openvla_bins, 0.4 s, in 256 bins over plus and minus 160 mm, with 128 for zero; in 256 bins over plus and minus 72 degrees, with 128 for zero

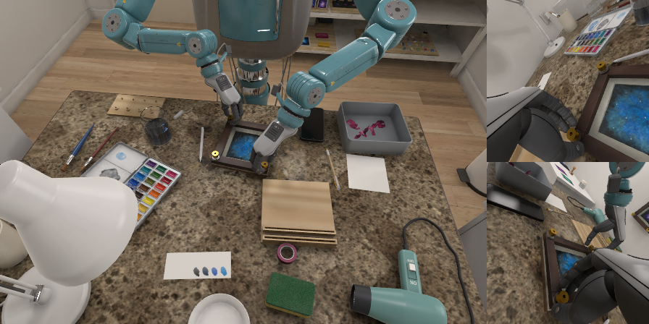R -39 -141 891, 0 60 80, 59 65 -49, 24, tips 15 27 124, 24 66 125, 6 66 125. L 58 2 781, 1 59 81, 71 -57 42, 24, tips 15 -27 124, 24 -66 125, 6 -67 125. Base. Camera 672, 0 -60 -80

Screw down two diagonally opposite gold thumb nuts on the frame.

128 128 128 128 99 90 64 128 128 128 128 128 128 128 128 128 128 128 128 127 98 89 64 128 128 128 128 128 128 128 128 128 128 128 128
